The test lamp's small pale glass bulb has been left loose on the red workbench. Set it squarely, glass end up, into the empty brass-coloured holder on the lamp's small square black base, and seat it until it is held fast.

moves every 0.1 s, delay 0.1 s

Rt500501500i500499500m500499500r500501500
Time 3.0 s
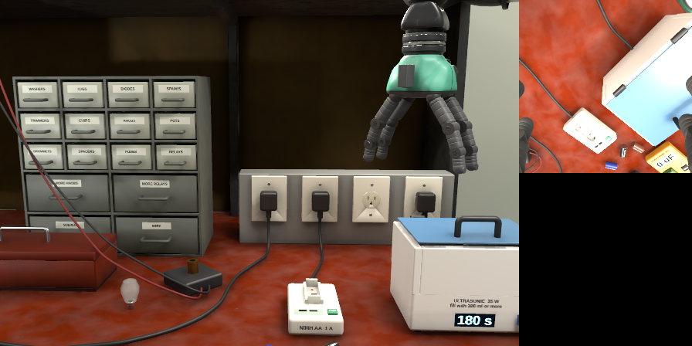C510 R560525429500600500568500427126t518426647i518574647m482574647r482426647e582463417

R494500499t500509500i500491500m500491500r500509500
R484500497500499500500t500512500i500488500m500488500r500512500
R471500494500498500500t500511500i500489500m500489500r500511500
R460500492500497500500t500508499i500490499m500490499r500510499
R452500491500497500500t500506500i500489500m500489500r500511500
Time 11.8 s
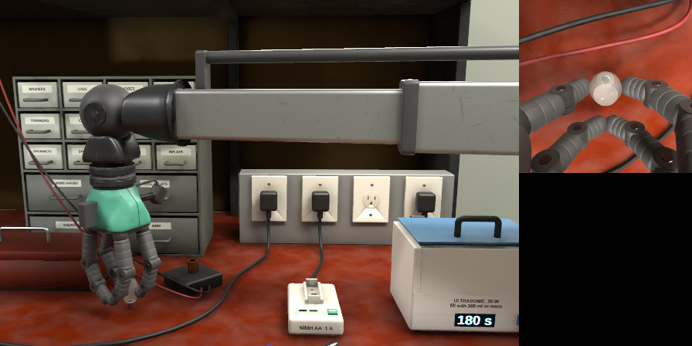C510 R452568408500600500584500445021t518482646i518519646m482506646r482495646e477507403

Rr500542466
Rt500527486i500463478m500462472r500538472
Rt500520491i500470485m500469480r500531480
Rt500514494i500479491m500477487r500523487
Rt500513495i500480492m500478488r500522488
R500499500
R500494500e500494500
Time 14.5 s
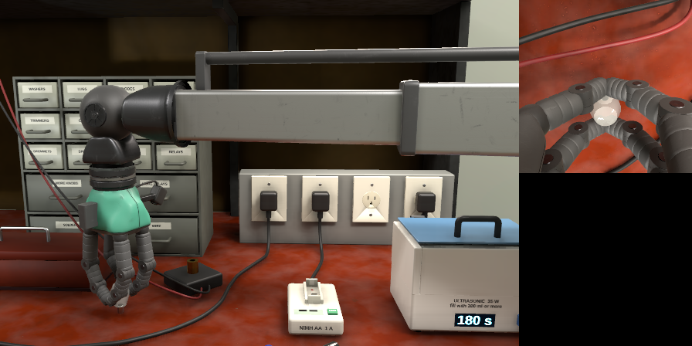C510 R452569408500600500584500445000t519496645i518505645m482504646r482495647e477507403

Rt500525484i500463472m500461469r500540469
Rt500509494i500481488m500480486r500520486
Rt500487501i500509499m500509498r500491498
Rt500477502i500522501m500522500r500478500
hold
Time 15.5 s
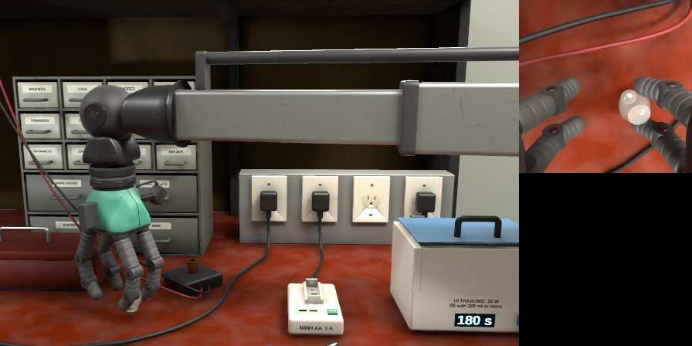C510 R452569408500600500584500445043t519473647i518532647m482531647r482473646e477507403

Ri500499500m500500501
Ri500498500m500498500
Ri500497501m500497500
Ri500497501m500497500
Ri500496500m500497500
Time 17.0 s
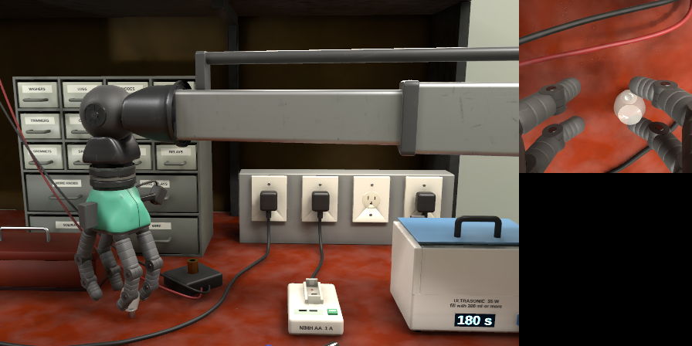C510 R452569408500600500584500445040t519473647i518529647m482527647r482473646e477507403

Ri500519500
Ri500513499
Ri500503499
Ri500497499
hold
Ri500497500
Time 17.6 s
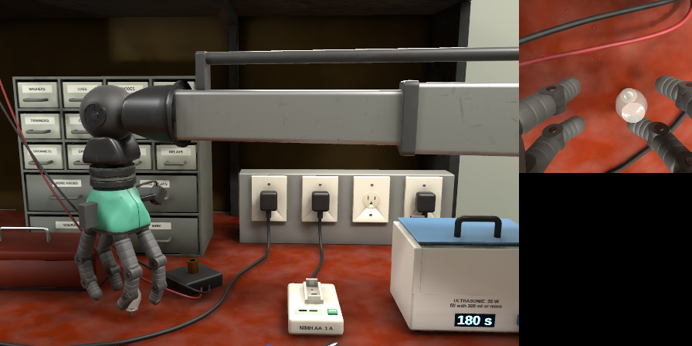C510 R452569408500600500584500445059t519473647i518548647m482527647r482473646e477507403

hold
hold
R502500498t500494500i500488500m500506500r500494500
R504500496
R505500493
R505500491m500503500
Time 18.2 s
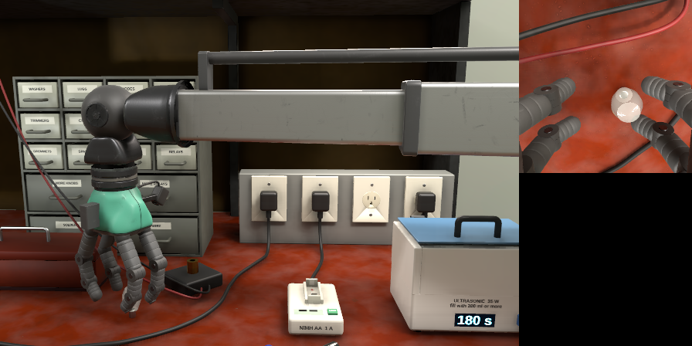C510 R453569407500600500584500445052t519468647i518536647m482531647r482469647e477507402

R504500490
R502500491
R499500493
R499500495
R499500497
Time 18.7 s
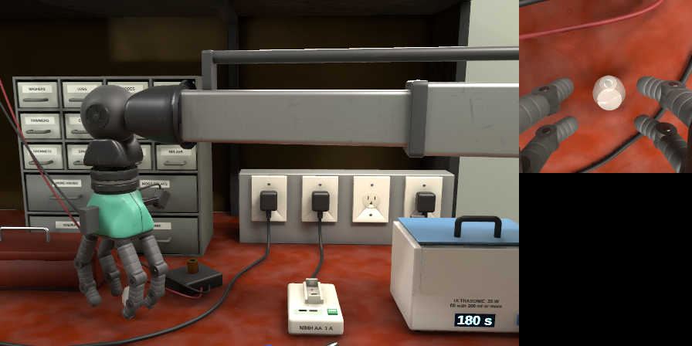C510 R454569402500600500584500445051t519467647i518533647m482533647r482467647e479507398

hold
R500500500
hold
hold
hold
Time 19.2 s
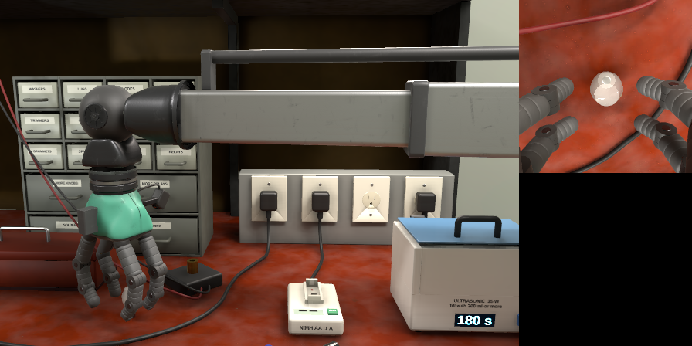C510 R454569402500600500584500445051t519467647i518533647m482533647r482467647e479507397

hold
hold
hold
hold
hold
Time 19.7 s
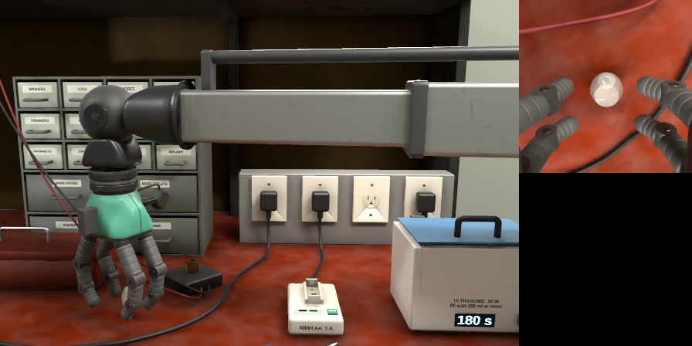C510 R454569402500600500584500445051t519467647i518533647m482533647r482467647e479507397

hold
hold
hold
hold
Rt500501500i500499500m500499500r500501500
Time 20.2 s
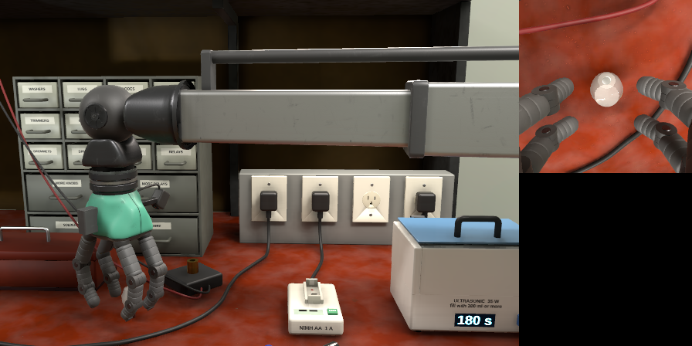C510 R454569402500600500584500445051t519467647i518533647m482533647r482467647e479507397

Rt500506500i500495500m500495500r500505500
R500500499
Rt500506500i500495500m500495500r500505500
Rt500506500i500494500m500495500r500505500
Rt500506500i500495500m500495500r500505500
Rt500506500i500494500m500495500r500505500
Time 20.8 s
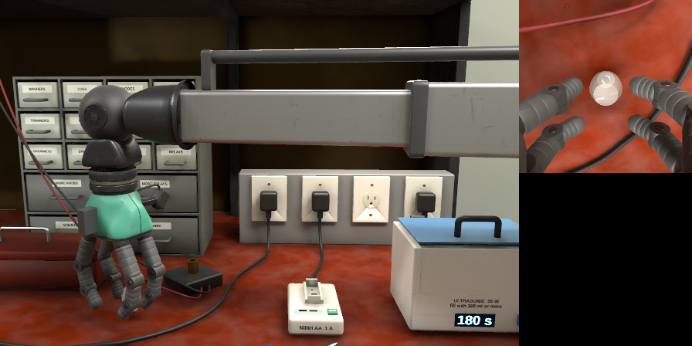C510 R454569402500600500584500445035t519476647i518526647m482526647r482474647e479507397

Rt500506500i500494500m500495500r500505500
Rt500506500i500494500m500495500r500505500
Rt500506500i500494500m500495500r500505500
Rt500501500i500499500m500495500r500505500
Rm500495500r500505500
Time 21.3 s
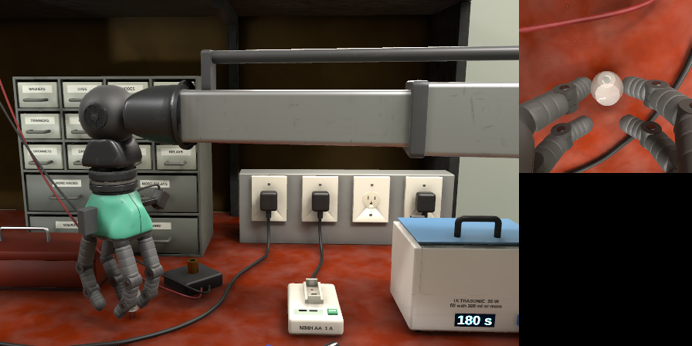C510 R454569402500600500584500445022t519483647i518521647m482519647r482481647e479507397

Rm500495500r500505500
Rm500495500r500505500
Rm500495500r500505500
Rm500495500r500505500
Rm500495500r500505500
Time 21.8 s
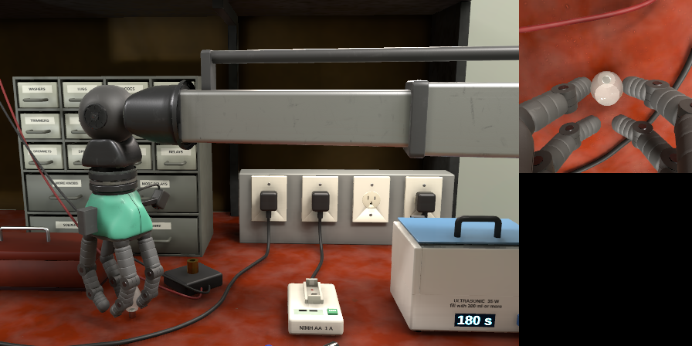C510 R454569402500600500584500445024t519482647i518521647m482512647r482488647e479507397

Rm500494500r500505500
Rm500494500r500505500
Rt500506498i500493498m500495498r500504498
Rt500512495i500484494m500488493r500512493
Rt500517493i500476490m500481488r500520488
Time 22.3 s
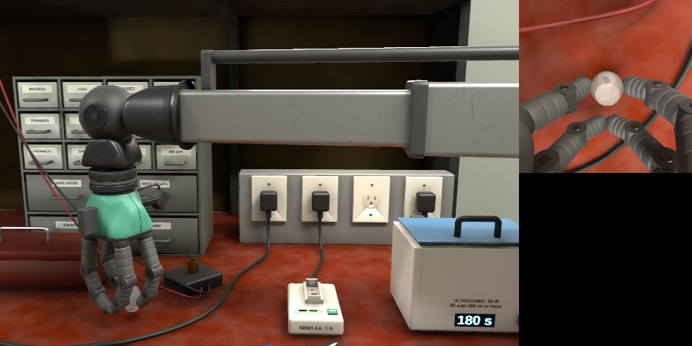C510 R454569402500600500584500445022t519483647i518521647m482506647r482493647e479507397

R500495500t500517493i500475489m500480488r500520488e500495501
R500487500e500487501
R500480500e500481501
R500479500r500519490e500480501
R500484500e500484501
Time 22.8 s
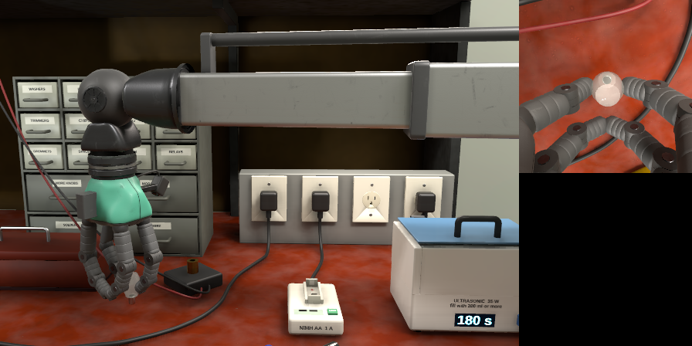C510 R454563402500600500584500445020t519484646i518520646m482505645r482495645e479502397

hold
hold
hold
R508500502498501502500
R518499505496502504500
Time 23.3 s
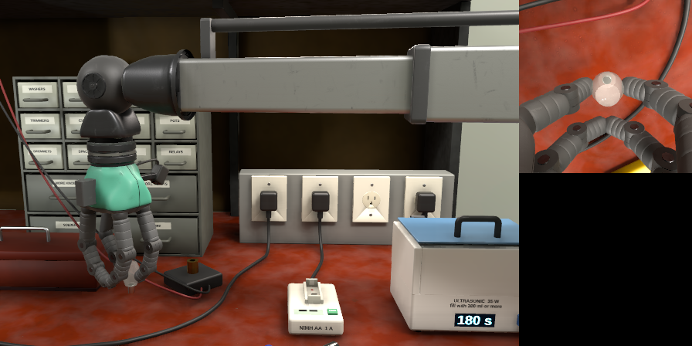C510 R454560402500600500584500445020t519484646i518520646m482505645r482495645e479498397

R528498510494504505500
R533498515492505507500
R534497524490505508500
R531496531490505508500
R522495538490506507500
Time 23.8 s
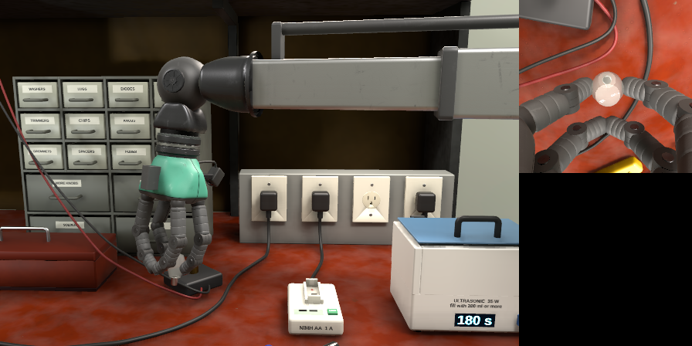C510 R470558410487598486579502439020t519484646i518520646m482505645r482495645e500498409

R512494541490506507500
R503494538492505505500
R497496531495504503500
R495498522498503501500
R496500515499502500500
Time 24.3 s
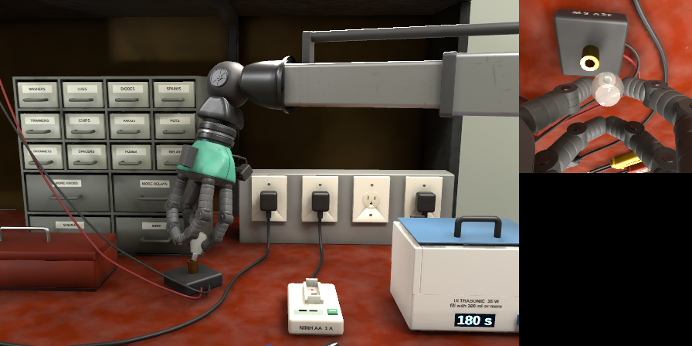C510 R474556429476594474572500431020t519484646i518520646m482505645r482495645e512498433

R498500507
hold
R500500500
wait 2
R499501500501500499500
R498502500502500498500
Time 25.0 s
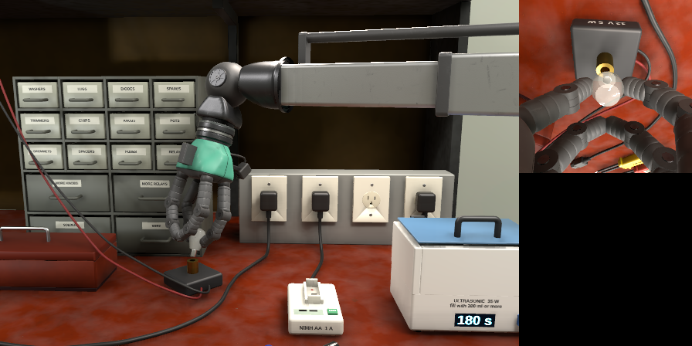C510 R473556432476593474572499430020t519484646i518520646m482505645r482495645e511498438

R497503499503500497500
R498503499503500497500
R499502499503500497500
R500502500502500498500
R500501500502500498500
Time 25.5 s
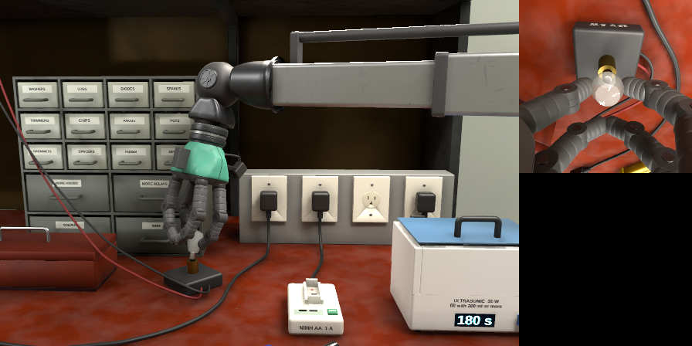C510 R472557432480596479572499430020t519484646i518520646m482505645r482495645e507498435

R500501500502500498500
R500502500502500498500
R500502500502500498500
R498503498504500496500
R497503497506500494500
